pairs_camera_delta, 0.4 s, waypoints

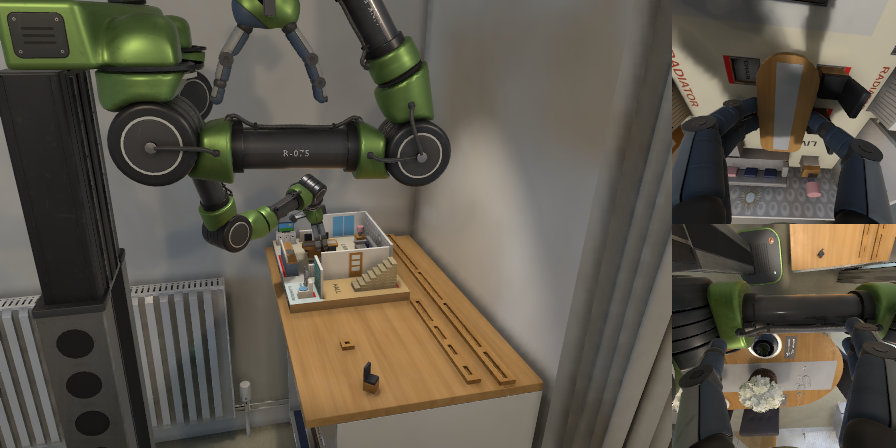R -95 -188 724, -1 93 37, 97 -8 21, 126, tips 0 -75 146, 12 74 147, -12 74 147. L -56 65 1738, 16 90 41, -22 -37 90, 49, tips 0 33 145, 12 -33 147, -12 -33 147. Base. Camera 1636, 1 -93 -37

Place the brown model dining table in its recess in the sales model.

R: position x=+0 y=+0 z=+0 rotation rx=+0.1 ry=+0.0 rz=+0.0 | L: position x=+0 y=-5 z=-2 rotation rx=-0.7 ry=+0.0 rz=+0.1 grip=+4 thumb thumb_x=+0 thumb_y=+3 thumb_z=+0 index index_x=+0 index_y=-2 index_z=+0 middle middle_x=+0 middle_y=-2 middle_z=+0 | base forward=+0 left=+1 turn_left=+0.0
